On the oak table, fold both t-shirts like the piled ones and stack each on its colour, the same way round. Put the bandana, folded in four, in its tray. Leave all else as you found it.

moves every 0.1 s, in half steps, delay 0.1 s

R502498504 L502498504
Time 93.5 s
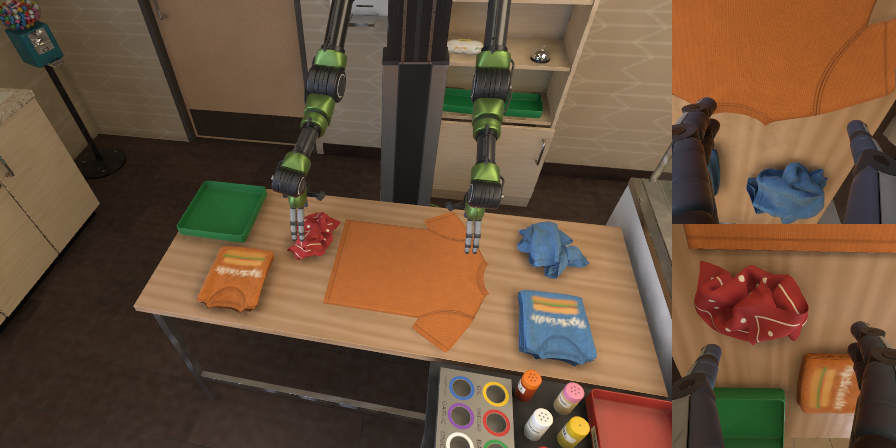C547 R457759498500600500489500401126t500425646i512574647m488574647e483674557 L588766484500600500511500599126t500575645i512426647m488426647e602676545

B503500498
B511500495
B522500490
R500500496 B532500485
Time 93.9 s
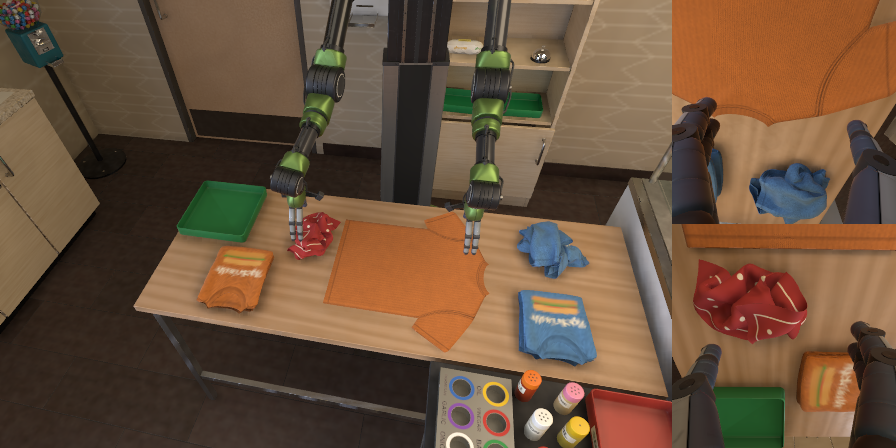C547 R455758496500600500487500401126t500425646i512574647m488574647e481673554 L585766481500600500513500599126t500575645i512426647m488426647e600676540

B539499481
B543499479
B544499478
B542499479
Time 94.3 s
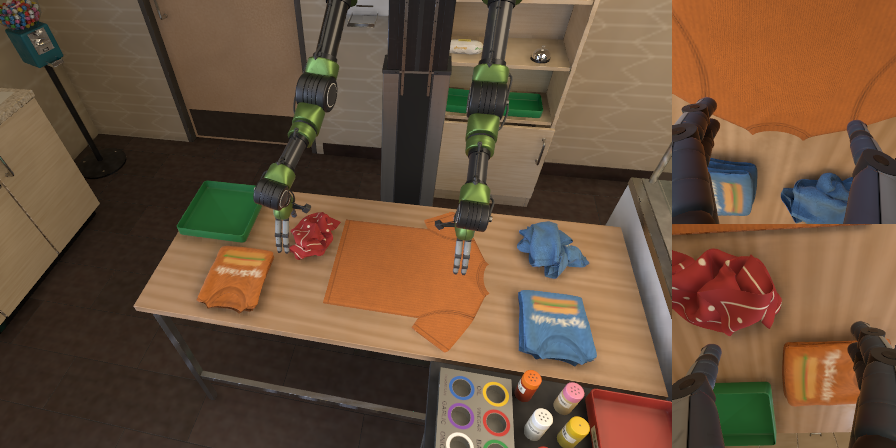C547 R445759485500600500482500402126t500425646i512574647m488574647e476673544 L575767462500600500518500598126t500575645i512426647m488426647e594675525

L501494510 B537499482
B529500485
B519500490
B508500496
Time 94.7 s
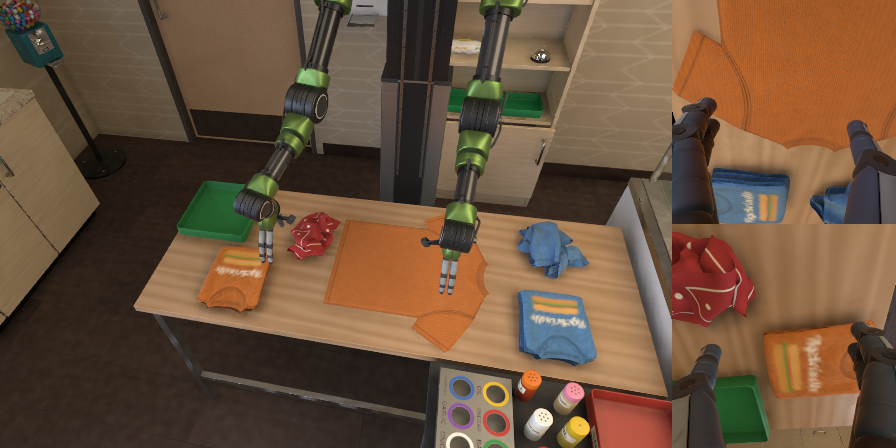C547 R435759476500600500477500403126t500425646i512574647m488574647e468674533 L564767447500600500523500597126t500575645i512426647m488426647e585676507

hold
hold
hold
hold
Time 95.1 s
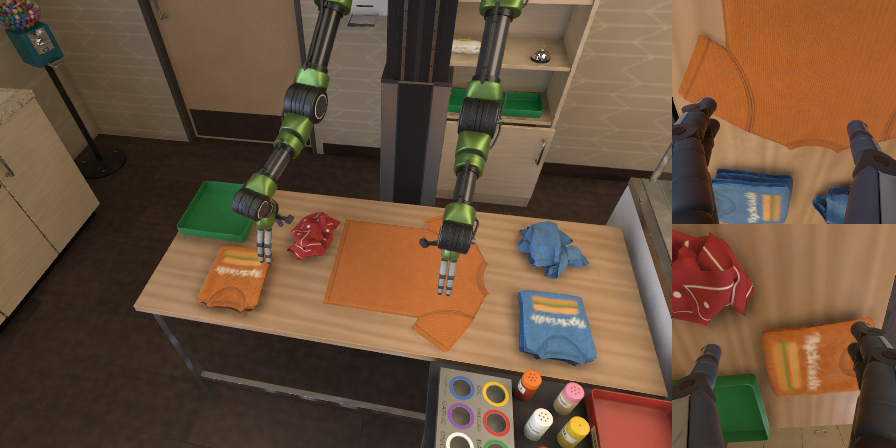C547 R435758477500600500477500403126t500425646i512574647m488574647e468674533 L564766448500600500523500597126t500575645i512426647m488426647e585677507

hold
hold
hold
hold
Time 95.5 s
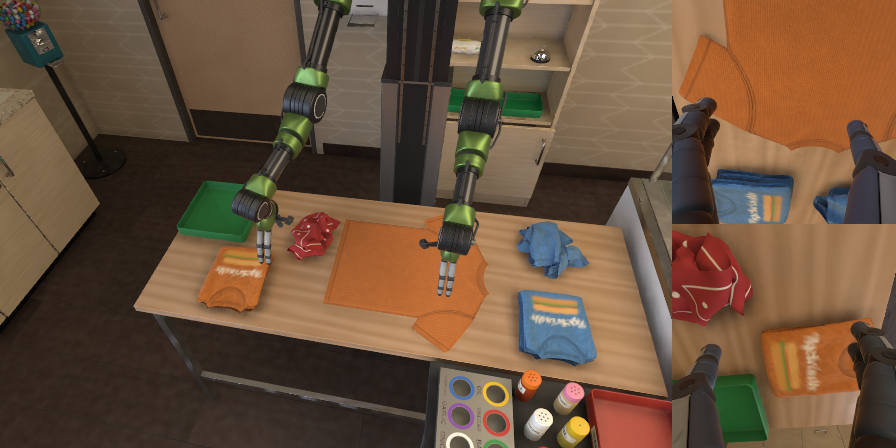C547 R435759476500600500477500403126t500425646i512574647m488574647e468673532 L564766447500600500523500597126t500575645i512426647m488426647e585676505

hold
R510496501500512500500t500502501i500499501m500499501 L502496500500488500500t500498501i500502501m500502501
R516498495500526500500t500508503i500494502m500494502 L499496492500476500500t500492503i500506502m500506502
R521500490500536500500t500504501i500497501m500497501 L499498486500466500500t500496501i500503501m500503501
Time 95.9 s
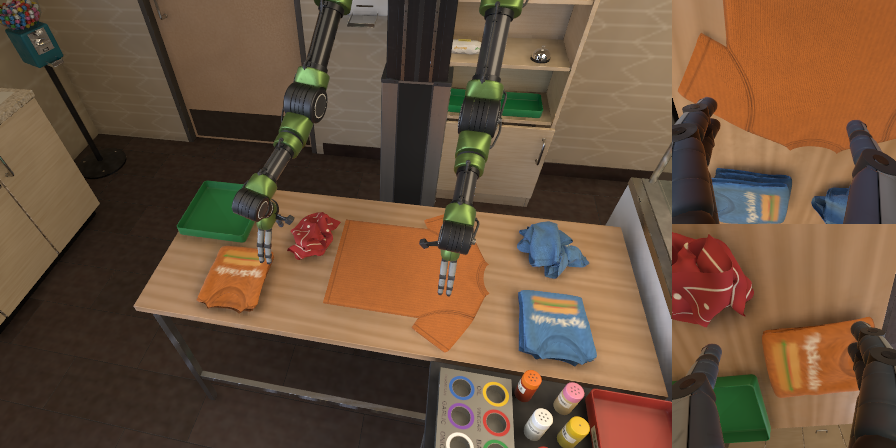C547 R436758476500600500474500403126t500426646i512573647m488573647e468674533 L564766447500600500520500598126t500574646i512427647m488427647e585676506

R523502490500540500500t500512504i500490503m500490503 L499498486500462500500t500487504i500510503m500510503
R525500490500542500500t500500498i500500499m500500499 L499498486500460500500t500500499i500499499m500499499
R525500490500542500500t500506501i500495501m500495501 L499496488500460500500t500493502i500506502m500506502
R525498492500542500500t500495497i500503498m500503498 L499496488498460500500t500505497i500497498m500497498
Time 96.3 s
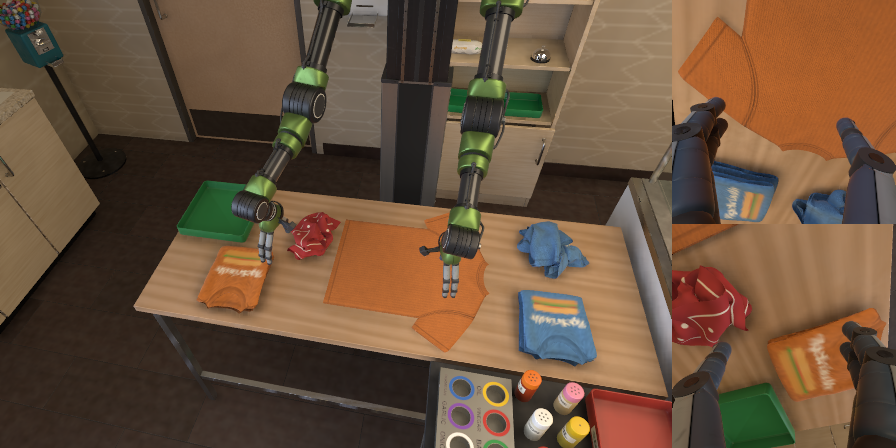C547 R439759474500600500454500411116t500434648i512567649m488567649e468672531 L563766444501600500500500600116t500566648i512432649m488432649e585673502

R525500492498542500500t500499498i500500498m500500498 L499496488498460500500t500502497i500500498m500500498
R525500492498542500500 L499496490500460502500
R525500492500542500500t500502499i500498499m500498499 L499496488500460502500t500498499i500502499m500502499
R525500492500540498500t500502500i500499500m500499500 L499496488500460502500
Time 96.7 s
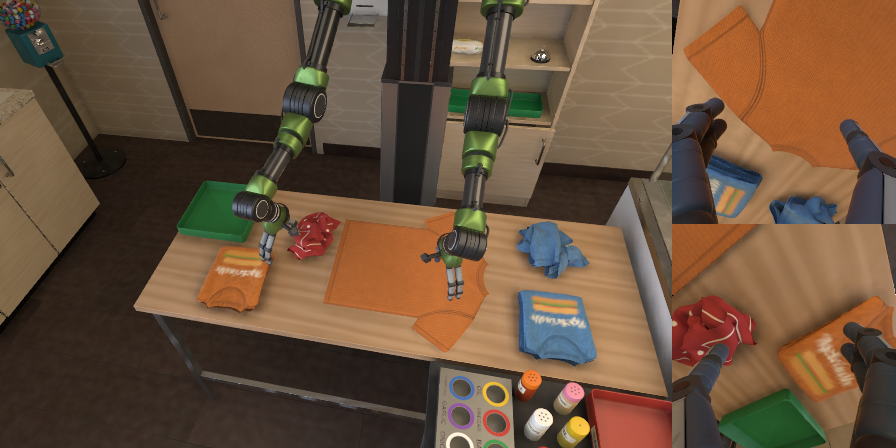C547 R443760472499600500435500424116t500433646i512566647m488566647e468673532 L562766442500600500478500598117t500568646i512433647m488433647e586670499

R525500490500540498500t500512502i500491502m500491502 L499496486500460500500t500490502i500507502m500507502
R525500490498542498500t500502500i500498500m500498500 L499496488500460500500t500497500i500502500m500502500
R525500492500542500500t500504501i500497501m500497501 L499496490500460500500t500495501i500504501m500504501
R525500492500542500500t500514501i500489501m500489501 L499496490498460500500t500485501i500512501m500512501
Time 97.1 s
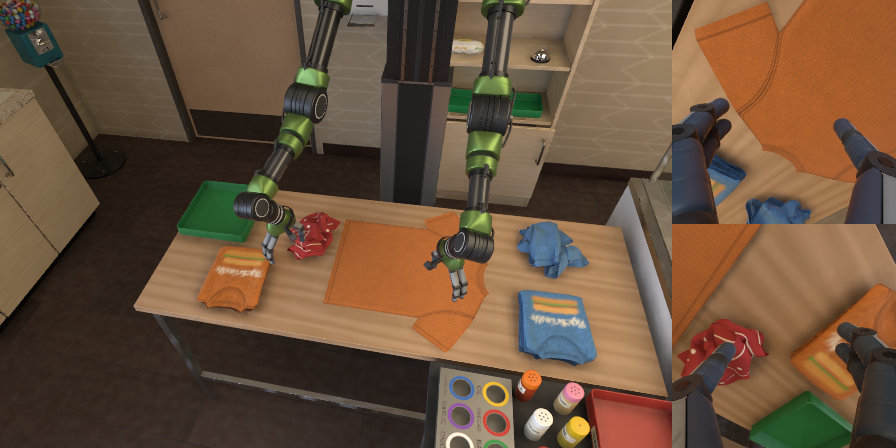C547 R447760470500600500418500443106t500439647i512562648m488562648e469675533 L562766439500600501455500589106t500561646i512438648m488438648e588668497

R525500492500542500500t500501499i500498499m500498499 L499496488498460500500t500498499i500502499m500502499
R525500492498542500500 L499496488498460500500i500500498m500500498
R525502492498542500500t500499499i500501499m500501499 L499496488500460502500t500499499i500500499m500500499
R525502490498542500500t500513500i500491501m500491501 L499496490500460502500t500487500i500509501m500509501
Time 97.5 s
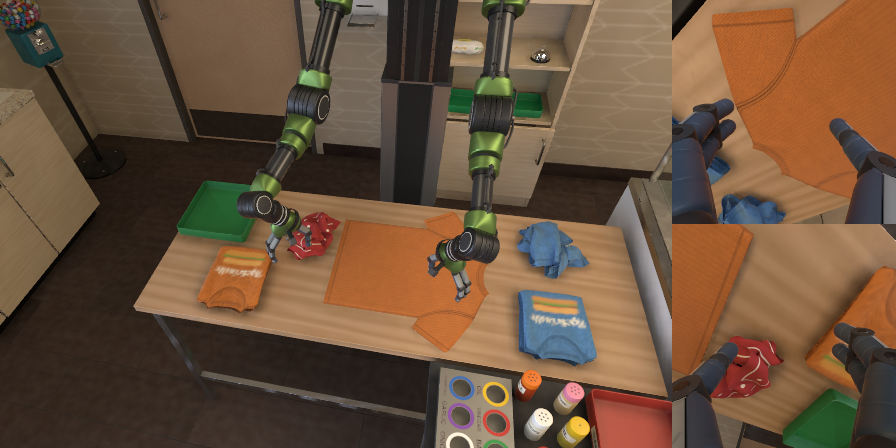C547 R451760468500600500407500463099t500443646i512558647m488558647e471677536 L562766436500600500437500577097t500557646i512442647m488442647e590670498

R525502490500542500500t500502499i500497499m500497499 L499496488500460502500t500500499i500501500m500501500
R525500490500542500500t500504500i500496500m500496500 L499496488498462500500t500496500i500505500m500505500
R525500490500540500500t500495499i500501499m500501499 L499496488500460500500t500505499i500500499m500500499
R525502492498540500500 L499496488498460500500
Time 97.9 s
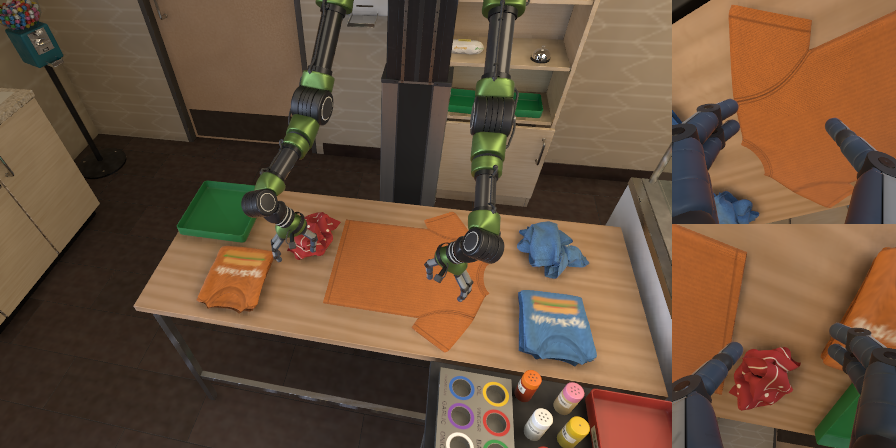C547 R454761466500600501401500483087t500449646i512553647m488553647e472679538 L561766434500600500423500564086t500551646i512447647m488447647e591671498

R525502490498542498500t500499499i500498499m500498499 L499498488500460500500t500501500i500501500m500501500
R523500490498542498500t500505500i500498500m500498500 L497498488500460500500i500501500m500501500
R523500490500542500500t500503500i500497500m500497500 L497496486500460500500t500497500i500503500m500503500
R523500490500542500500t500506500i500495500m500495500 L497496488498460500500t500494500i500504500m500504500
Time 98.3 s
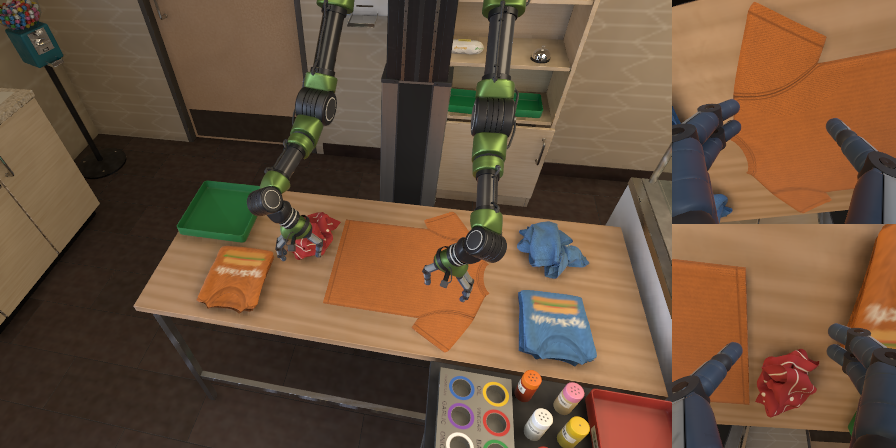C547 R458761464500600500400500508084t500450645i512551647m488551647e475683542 L561766431500600501410500543086t500552646i512449647m488449647e592673500

R525502490500542500500t500511500i500490500m500490500 L499496488498460500500t500497500i500502500m500502500
R525502490498542500500t500503500i500498500m500498500 L499498488498462500500t500494500i500504500m500504500
R525502490498542500500t500499500i500499500m500499500 L497496486498462502500t500487500i500510500m500510500
R525502490498542500500 L497498486500460502500t500498500i500501500m500501500
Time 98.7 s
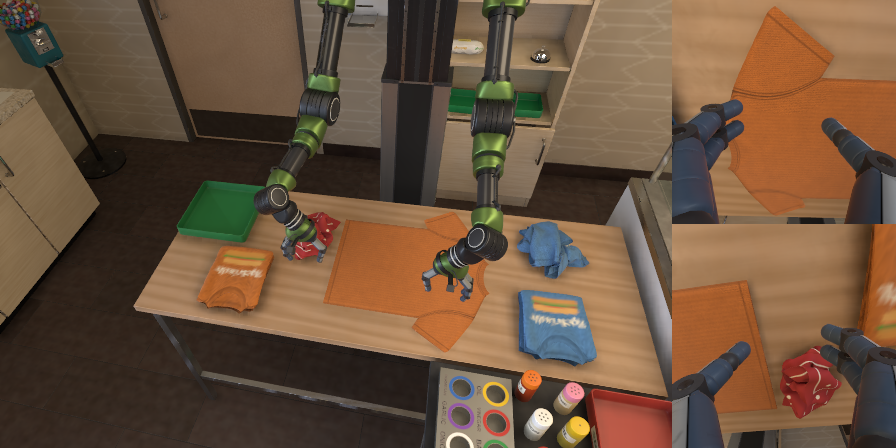C547 R462762462500600500405500531074t500455646i512546647m488546647e478686545 L560766429500600500403500523072t500544646i512454647m488454647e593675503

R525500490498542500500t500499500i500498500m500498500 L497498488500460500500t500493499i500507499m500507499
R525502490500540500500t500501500 L499498488500460500500t500505500i500499500m500499500
R523500490500540500500t500503500i500497500m500497500 L497498486498460500500t500502500i500501500m500501500
R523502490500542500500t500507500i500496500m500496500 L497496486498460500500
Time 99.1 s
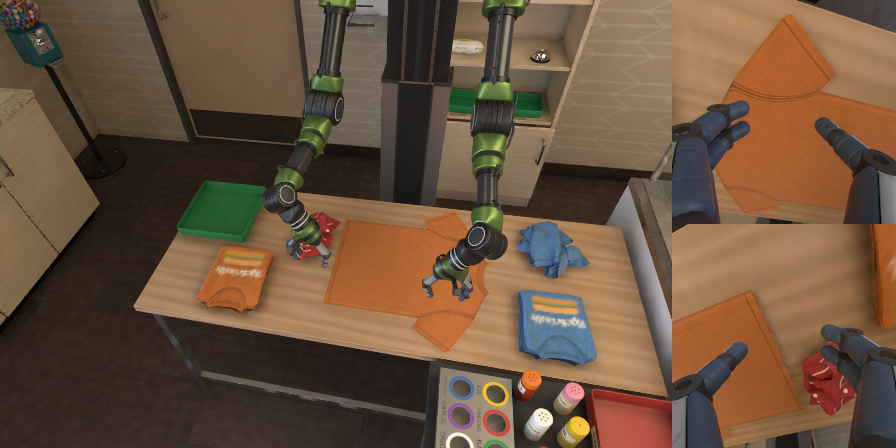C547 R465762460500600500413500549073t500454645i512544647m488544647e480687548 L560766427500600500400500504068t500542645i512457647m488457647e593676504

R523502490498542500500t500503500 L497498488498460500500t500499500
R525500490498542500500t500506500i500495500m500495500 L499496488500460500500t500495500i500504500m500504500
R523502492498542500500t500512498i500490499m500490499 L499498486500460500500t500497500i500503500m500503500
R523500490498542500500t500503500i500498500m500498500 L497496486500460500500t500494500i500505500m500505500
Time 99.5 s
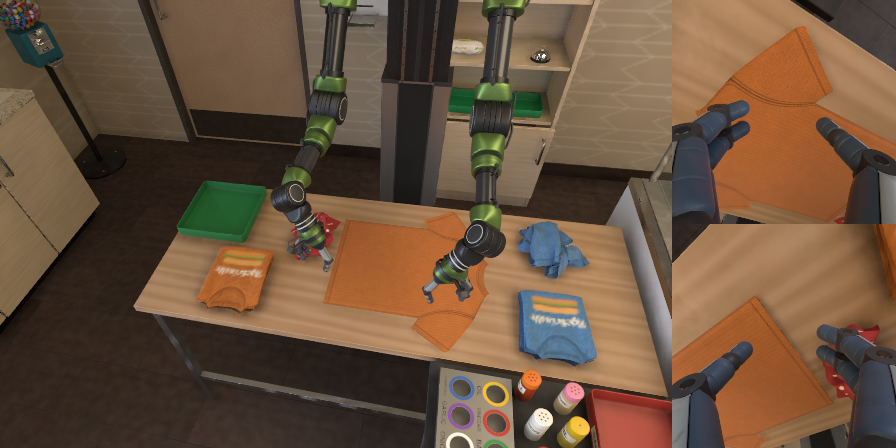C547 R469763458500600500426500568062t500461645i512540647m488540647e483689550 L559766424500600500402500482065t500541646i512459647m488459647e593678507

R525502490498542500500i500499500m500499500 L497498486498462500500t500486498i500511499m500511499
R525502490498540500500 L497498486498462500500t500497500i500502500m500502500
R525502490500540500500t500499500i500499500m500499500 L499498486498460500500t500492499i500507499m500507499
R523500488500542500500 L499496486500460500500t500505501i500499500m500499500
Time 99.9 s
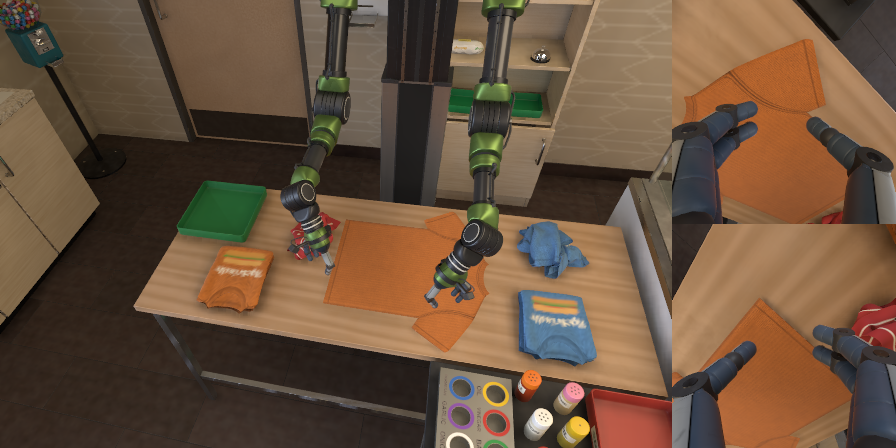C547 R473764456500600500446500584057t500463645i512537646m488537646e487691553 L559766421500600500409500459050t500532645i512465646m488465646e592679508

R523500490500542500500t500503500i500497500m500497500 L497496486500460500500t500503500i500501500m500501500
R525502490498542500500t500506500i500496500m500496500 L497496486498460500500
R523502490498542500500t500503500i500497500m500497500 L497498486498460500500t500499500
R525502490498542500500t500506499i500495499m500495499 L497498488498460500500t500494500i500503500m500503500
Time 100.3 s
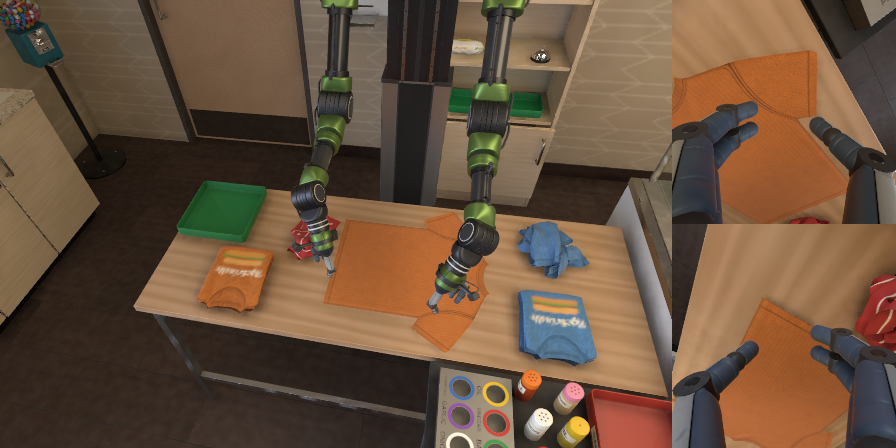C547 R476764454500600500464500593051t500466645i512534646m488534646e488692554 L558766419500600500419500442052t500535645i512466646m488466646e591679508

R523500490498540500500t500513497i500489498m500489498 L497496488500462500500t500498500i500502500m500502500
R517500492498528500500t500499500i500499500m500499500 L497496492500472500500t500494499i500505499m500506499
Rt500495501i500503501m500503501 Lt500502500i500501500m500501500
R504498500 L500498500498494500500i500499500m500499500
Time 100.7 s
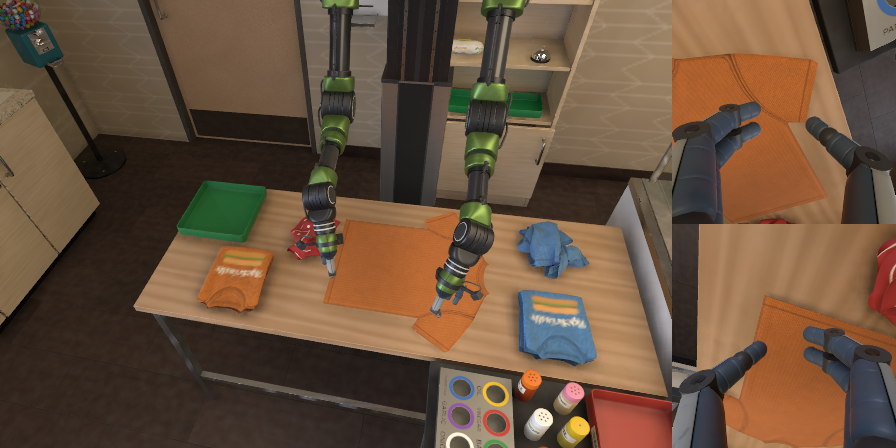C547 R479764453500600499484501599043t500470645i512530646m488530646e491692554 L558765417500600500431500427043t500530645i512470646m488470646e590679508

Li500498501m500498501
hold
hold
hold
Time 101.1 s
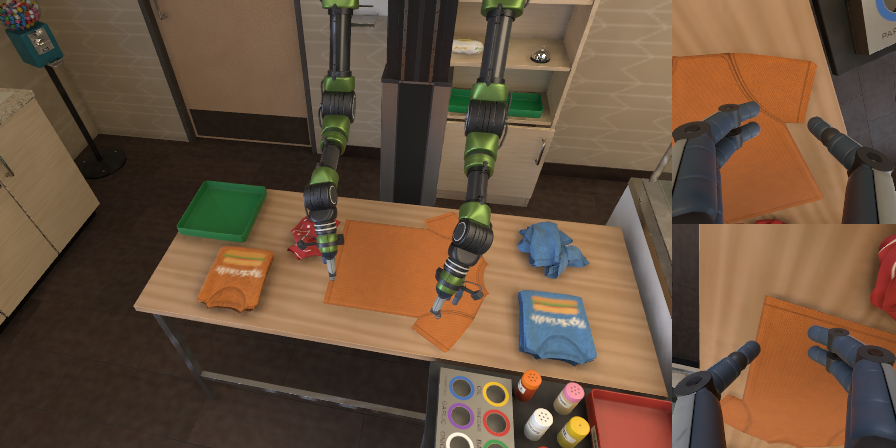C547 R479764453500600499484501599048t500467645i512532647m488532647e491692555 L558766417500600499432499427048t500533645i512468647m488468647e590679509

hold
R500498504 L500496504
R500498504502500500500 L501496506
hold
R500498504
hold
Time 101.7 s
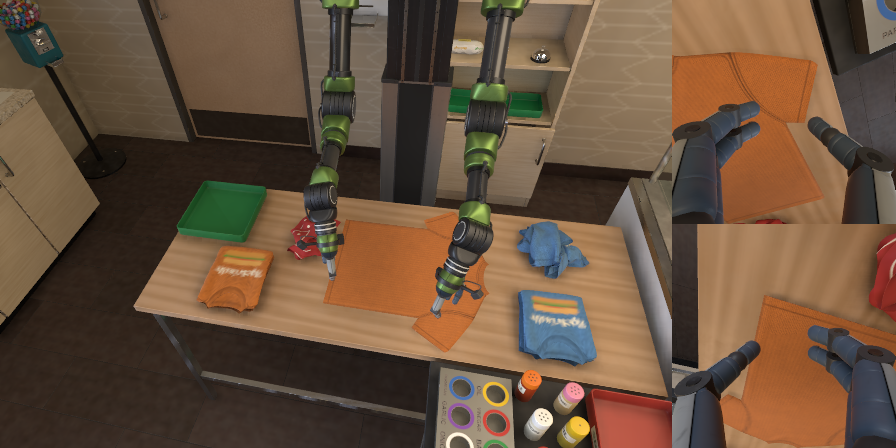C547 R479764453500600500484500599048t500467645i512532647m488532647e491692555 L558765417500600500432499427048t500533645i512468647m488468647e590680509

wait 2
R500496502 L502496502
Re500506498 Le500504496
Re500512500 Le500512498
Re500520500 Le500522502
Re500526500 Le500528504
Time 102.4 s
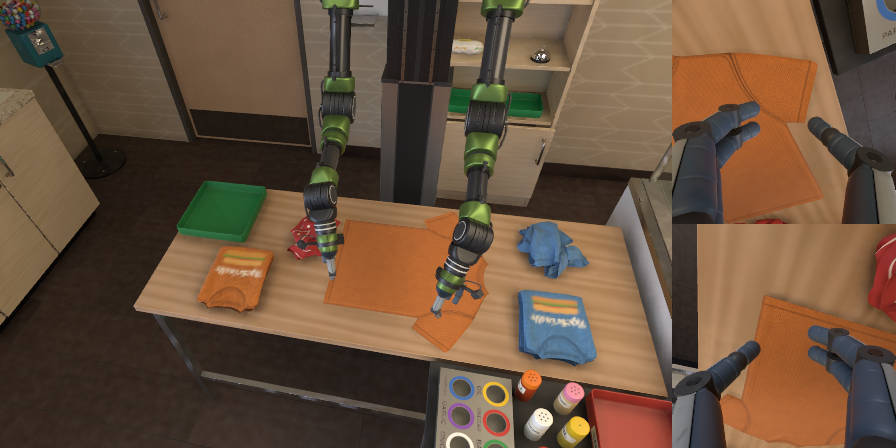C547 R479764453500600500484500599048t500467645i512532647m488532647e491693555 L558765417500600500432499427048t500533645i512468647m488468647e590681510

Re500532500 Le501536506
Re500538502 Le501542506
Re500544502 Le501548506
Re500548500 L500496502e501552506
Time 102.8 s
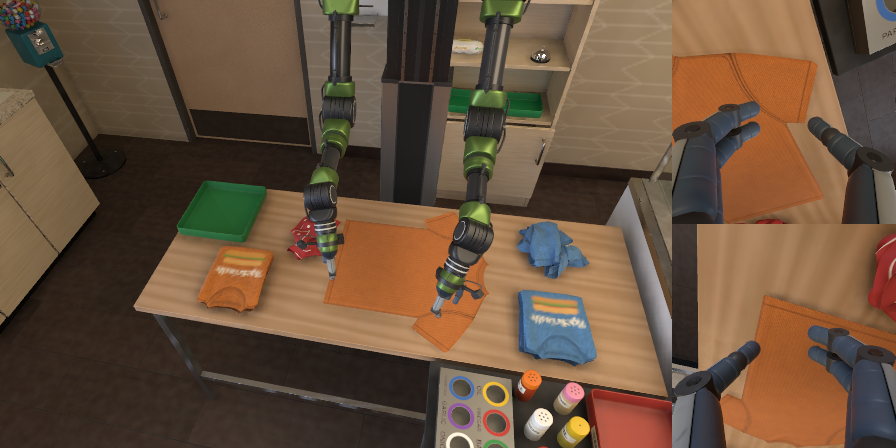C547 R479764453500600500484500599048t500467645i512532647m488532647e491698555 L558765417500600500432499427048t500533645i512468647m488468647e591687512

Re500550500 Le500554504
Re500552498 Le500556504
Re500554496 Le500556502
Re500554496 Le500556500
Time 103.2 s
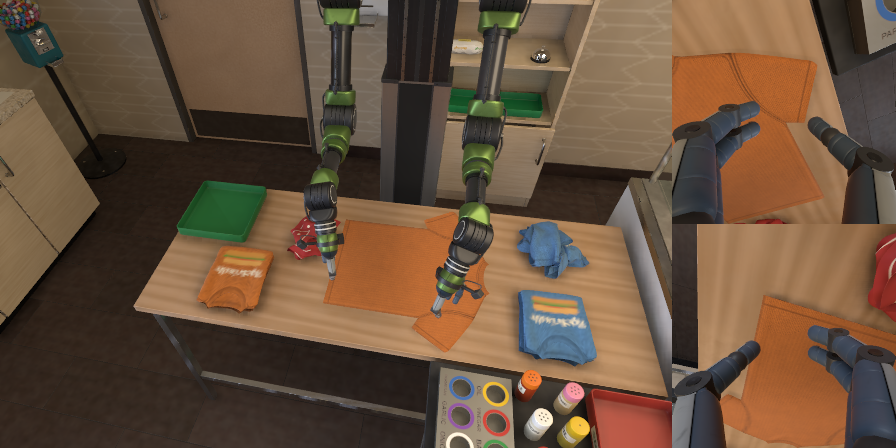C547 R479764453500600500484500599048t500467645i512532647m488532647e491706556 L558765417500600499432499427048t500533645i512468647m488468647e591696513

Re499554494 Le500556498
Re499554492 Le500554496
Re499554490 Le500554496
Re499554490 Le497554494
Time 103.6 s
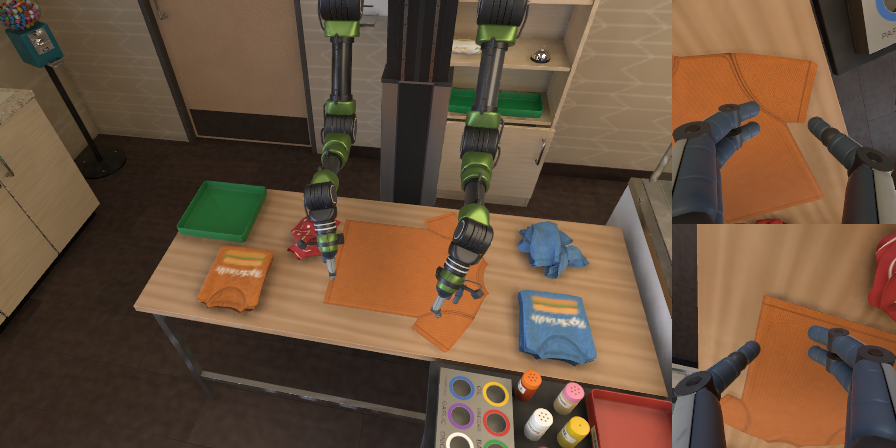C547 R479764453500600500484500599048t500467645i512532647m488532647e491716556 L558765417500600499432499427048t500533645i512468647m488468647e592708514

Re499554488 Le497554492
Re499554488 Le497552492
Re499552486 Le497550490
Re499550486 Le497548488
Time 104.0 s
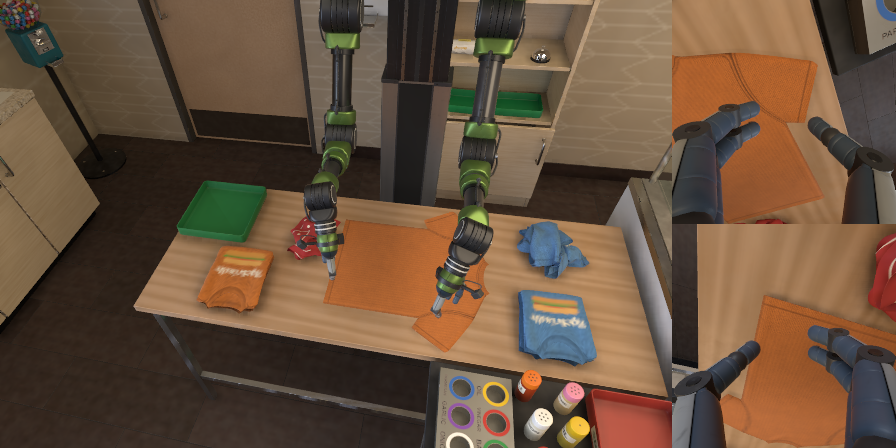C547 R479764453500600500484500599048t500467645i512532647m488532647e491723555 L558765417500600499432499427048t500533645i512468647m488468647e592714514

Re499548484 Le497548488
Re499542484 L500498502e497542488
Re499536486 Le497534488
R500500502e499528488 L500500502e497526490
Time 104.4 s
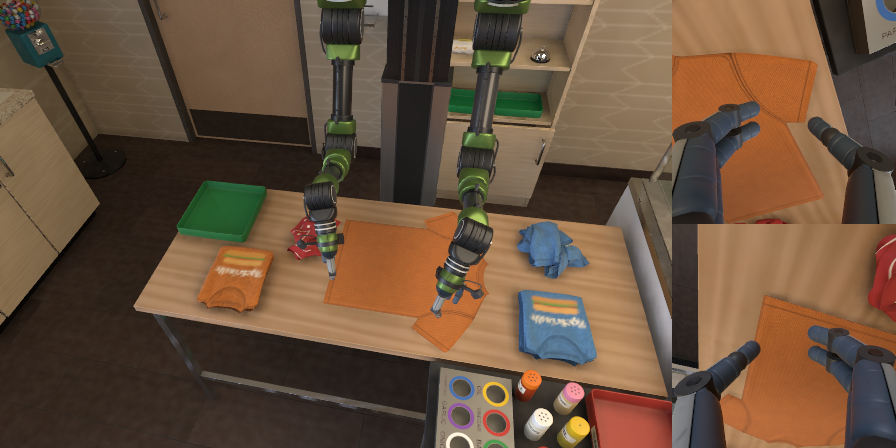C547 R479764453500600500484500599048t500467645i512532647m488532647e491731553 L558765417500600499432499427048t500533645i512468647m488468647e591722513

Re499522490 Le497520490
hold
hold
hold
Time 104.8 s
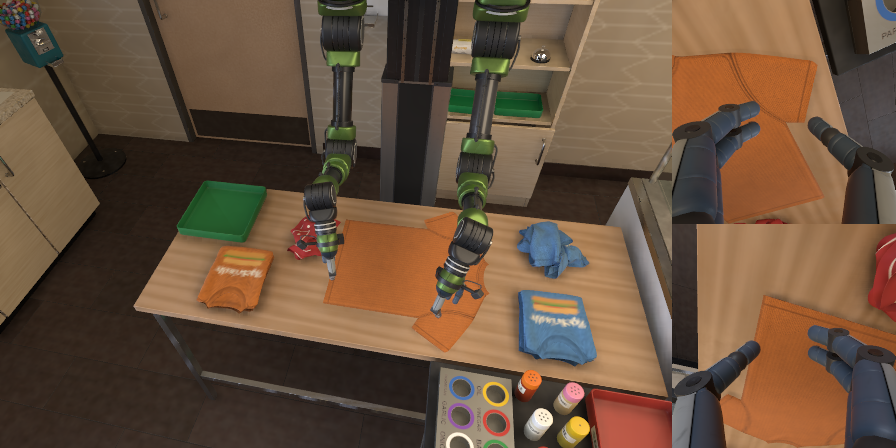C547 R479764453500600500484500599048t500467645i512532647m488532647e491735552 L558765417500600499432499427048t500533645i512468647m488468647e591727513

hold
R502528500 L500526498
R506554497 L501552492
R508576495 L501570488
